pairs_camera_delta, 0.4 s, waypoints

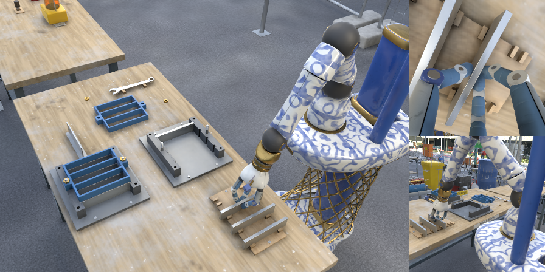R 122 213 1240, -33 80 49, -53 -59 61, 5, tips 0 -14 147, 7 6 144, -5 6 144. Base. Camera 1031, 5 -73 -68

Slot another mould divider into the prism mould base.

position x=-13 y=-39 z=-8 grip=-5 thumb thumb_x=+0 thumb_y=+18 thumb_z=-9 index index_x=-9 index_y=-11 index_z=-8 middle middle_x=+10 middle_y=-14 middle_z=-9
